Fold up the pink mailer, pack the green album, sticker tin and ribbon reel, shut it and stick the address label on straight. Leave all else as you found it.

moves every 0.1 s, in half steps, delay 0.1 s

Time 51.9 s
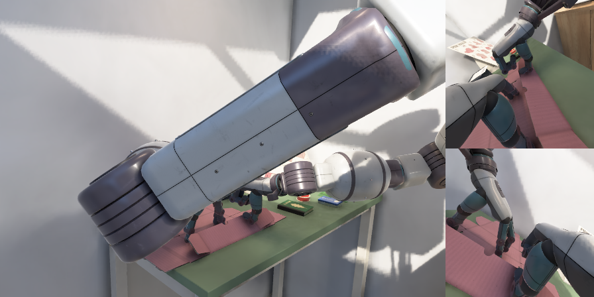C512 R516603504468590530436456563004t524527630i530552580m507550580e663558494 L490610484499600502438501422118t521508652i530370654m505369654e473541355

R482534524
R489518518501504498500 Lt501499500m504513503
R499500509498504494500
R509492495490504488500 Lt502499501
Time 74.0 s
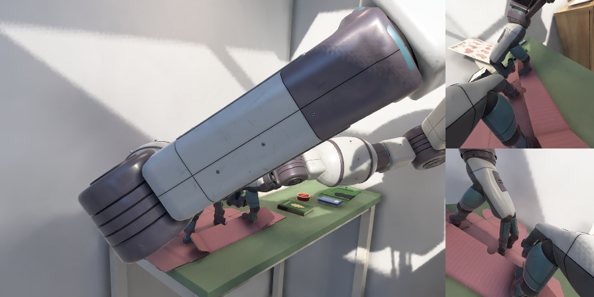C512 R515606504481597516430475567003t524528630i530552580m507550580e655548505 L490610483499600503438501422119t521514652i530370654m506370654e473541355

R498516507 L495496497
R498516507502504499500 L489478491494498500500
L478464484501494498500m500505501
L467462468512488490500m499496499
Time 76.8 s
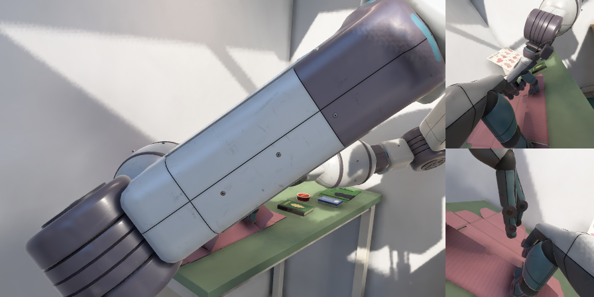C512 R515606504482597518432474568003t524528632i530552580m507550580e655549505 L497593472509596526465527410119t523513651i530370654m506370655e473541324

L446522481t499501501
L452524508492510502500t499503500
L462518533481520508500t499503500
L477514549476524511500
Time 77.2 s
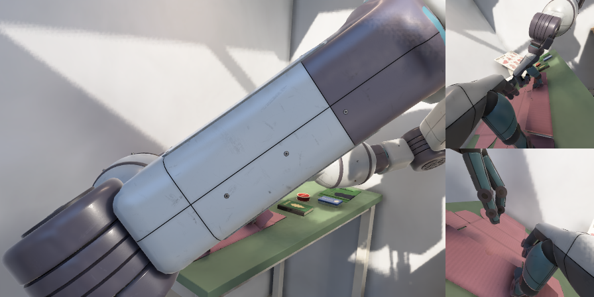C512 R515606504482597518432474568003t524528632i530552580m507550580e655549505 L487596468512595530464532412119t522512652i530370654m506370655e473540319

L492518549475524514500
L506524542476524516500
L515526537476522516500
L521532533477520515500
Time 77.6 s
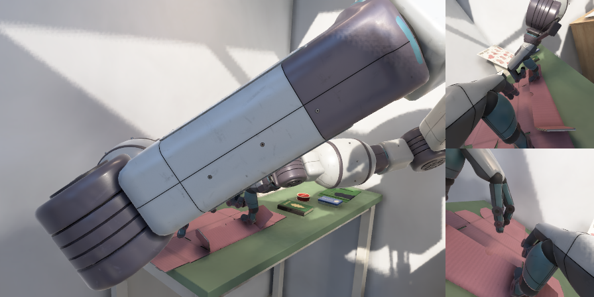C512 R515606505482597518432474568003t524528632i530552580m507550580e655549504 L485600477507599513447515417119t521514652i530370654m506370655e470538339

L522536531479516513500
L517540522486510510500
L512538513492502507500
L506534505
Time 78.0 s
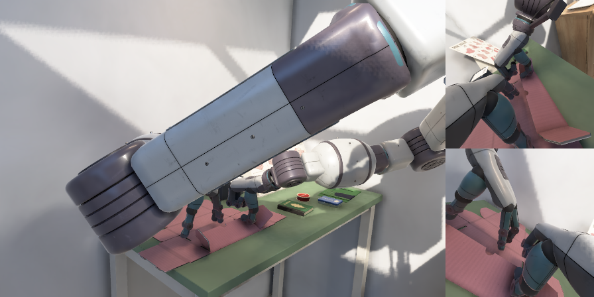C512 R515606505482597518432474568003t525528632i530552580m507550580e655549504 L489607482499600499437498422119t521514652i530370654m506370655e471538354

L501528502
L500532500
L500538500
R497514505 L499536498
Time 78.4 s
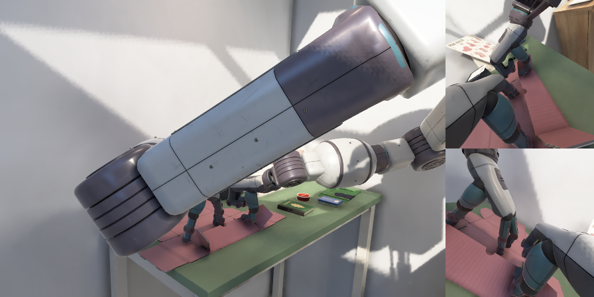C512 R515606504482597518432474568002t524528632i530552580m507550580e655549504 L489610483498600500437499422119t521514652i530370654m507371653e472539355

R494520508 Lm498497502
R491522511
R489522512 Lm498497503
R490520514 Lt501500500m497496503
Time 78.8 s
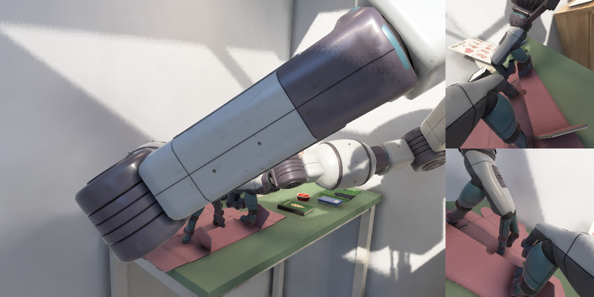C512 R514608505482597518432474568002t524528631i530552580m507550580e655549504 L489611483500600502437502422119t521514652i530370654m507371653e473540354

R490522514e492502500 L500532500
R490522514 Lt502500500
Lm499495502
hold
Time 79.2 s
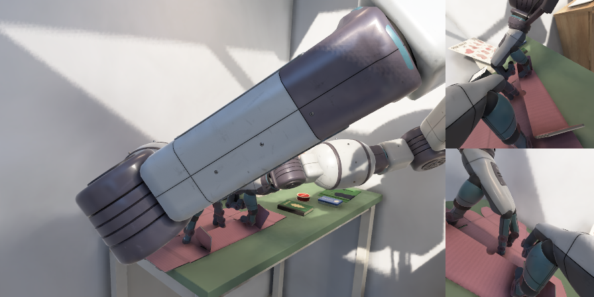C512 R514608505482597517431475568003t523528630i530552580m507550580e654548505 L490610483500600503437502422119t520514652i530370654m505371654e473541354

hold
Lt502499500m499494501
hold
Lm499493501
hold
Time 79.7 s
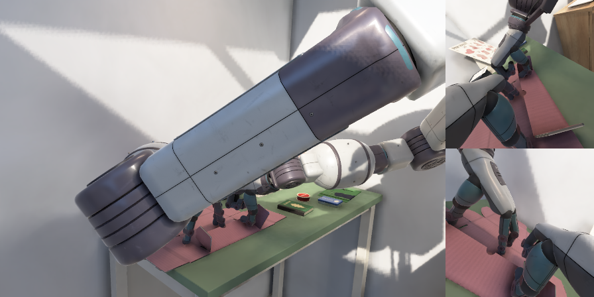C512 R514608505482597517431475568003t523528630i530552580m507550580e654548505 L490610483500600503437503422119t521514651i530370654m506371655e473541354

Lt502499500
Lm499493500
Lt502499500
Lt501497501m499493500
Lt501496501m499493500
Lt501494502
Lm499493500
hold
Lt500496501
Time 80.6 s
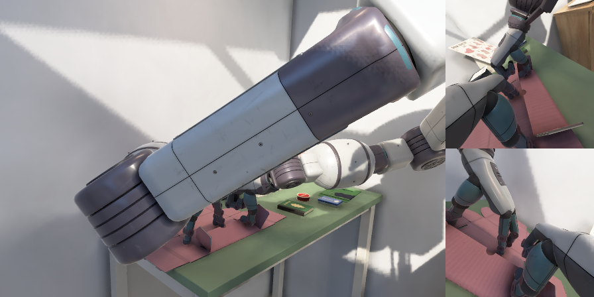C512 R514608505482597517431475568004t523527631i530552580m507550580e654548505 L489610483499600503438502422119t523511652i530370654m506370654e473541354

Lt500497500m498493501
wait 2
Lt500497501
Lt500497501
hold
Lt499498501
Lt499498500
hold
